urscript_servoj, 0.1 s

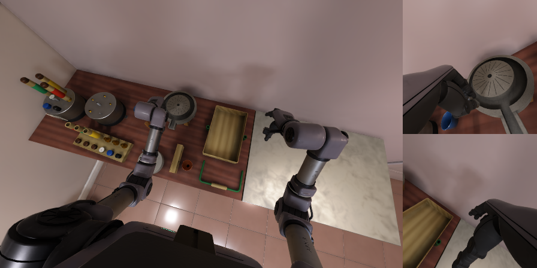R joints 19 19 121 -162 101 -170, 496 -216 1170, 0 0 -100, 100 0 0, 96, tips 15 -12 123, 26 105 124, 5 106 125, -16 106 122, -40 102 103. L joints 7 6 103 -4 -72 13, 521 327 1016, 3 2 -100, -98 -21 -3, 6, tips 15 -35 124, 21 -53 126, 5 -58 126, -11 -49 122, -29 -50 110. Torso joints 718. Base. Camera 210 13 1722, 30 8 -95, 26 -97 0
servoj([0.3293, 0.3322, 2.1064, -2.8226, 1.7602, -2.9711]) # right
rq_move(0) # right
set_thumb([0.015, -0.012, 0.123]) # right
set_index([0.026, 0.105, 0.124]) # right
set_middle([0.005, 0.106, 0.125]) # right
set_ring([-0.016, 0.106, 0.122]) # right
set_little([-0.040, 0.102, 0.103]) # right
servoj([0.1201, 0.0989, 1.7899, -0.0651, -1.2512, 0.2313]) # left
rq_move(240) # left
set_thumb([0.015, -0.035, 0.124]) # left
set_index([0.021, -0.053, 0.126]) # left
set_middle([0.005, -0.058, 0.126]) # left
set_ring([-0.011, -0.049, 0.122]) # left
set_little([-0.029, -0.050, 0.110]) # left
set_torso([0.718])
set_base([0.000, 0.000, 0.0000])

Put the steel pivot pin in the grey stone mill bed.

servoj([0.3298, 0.3328, 2.1056, -2.8207, 1.7603, -2.9705]) # right
servoj([0.2623, -0.0132, 1.6335, -0.2223, -1.2400, 0.2766]) # left
rq_move(255) # left
set_thumb([0.019, -0.061, 0.113]) # left
set_index([0.020, -0.037, 0.118]) # left
set_middle([0.005, -0.047, 0.120]) # left
set_base([0.000, 0.000, 0.0001])
